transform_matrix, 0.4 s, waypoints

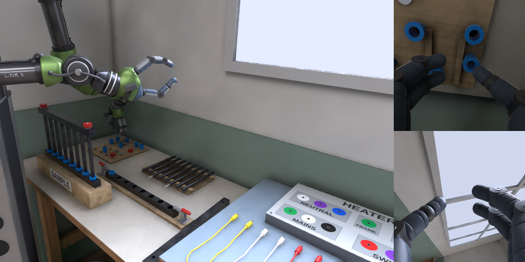R 404 -220 502, 97 0 25, -25 0 97, 30, tips 0 -24 146, 12 23 147, -12 23 147. L 318 525 72, 1 -2 -100, -52 85 -2, 30, tips 0 24 145, 12 -23 146, -12 -23 146. Base. Camera 191 -1000 619, 34 88 -34, 94 -35 3
right matrix: 0.002 -0.253 0.967 0.404 1.000 0.001 -0.002 -0.220 0.000 0.967 0.253 0.502; gripper: 0.030; thumb: 0.000 -0.024 0.146; index: 0.012 0.023 0.147; middle: -0.012 0.023 0.147
left matrix: -0.854 -0.521 0.012 0.318 -0.521 0.854 -0.020 0.525 0.000 -0.024 -1.000 0.072; gripper: 0.030; thumb: 0.000 0.024 0.145; index: 0.012 -0.023 0.146; middle: -0.012 -0.023 0.146
base: 0.000 0.000 0.000

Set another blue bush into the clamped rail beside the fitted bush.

right matrix: 0.003 -0.254 0.967 0.404 1.000 0.000 -0.003 -0.220 0.000 0.967 0.254 0.502
left matrix: -0.880 -0.474 -0.004 0.320 -0.474 0.880 0.001 0.549 0.003 0.003 -1.000 0.054
